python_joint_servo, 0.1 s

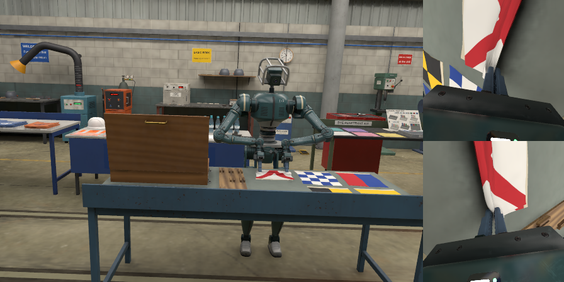R joints 32 37 -88 121 4 -85 -1, 329 -102 14, 50 0 -87, 87 -2 50, 7. L joints 51 32 -107 119 11 -83 13, 337 87 16, 51 -1 -86, -86 1 -51, 3. Torso joints 484. Base. Camera 2491 -476 663, -98 1 -20, 0 100 3
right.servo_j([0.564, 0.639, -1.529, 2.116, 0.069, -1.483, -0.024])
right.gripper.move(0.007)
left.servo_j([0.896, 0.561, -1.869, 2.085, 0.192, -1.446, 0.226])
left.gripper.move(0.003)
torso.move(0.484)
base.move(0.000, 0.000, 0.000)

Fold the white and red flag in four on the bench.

right.gripper.move(0.020)
left.gripper.move(0.020)
